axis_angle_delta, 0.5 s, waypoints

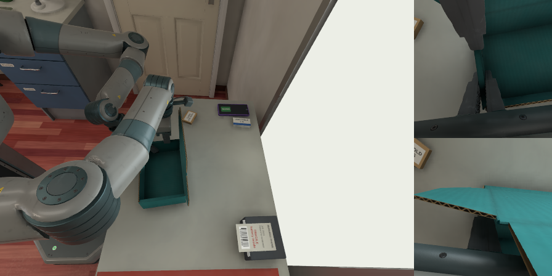R 565 120 87, -2 -1 -100, 11 -99 0, 0. L 511 112 34, 47 5 -88, 13 -99 1, 10. Base. Camera 667 -285 713, 7 55 -83, 100 -2 8

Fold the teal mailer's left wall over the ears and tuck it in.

right position: 0.0 -2.9 2.6; rotation: 0.12 0.98 0.15 1.0
left position: 0.3 0.2 -1.1; rotation: 0.26 0.81 -0.53 1.2; gripper: 4.4
base: 0.0 0.0 0.0
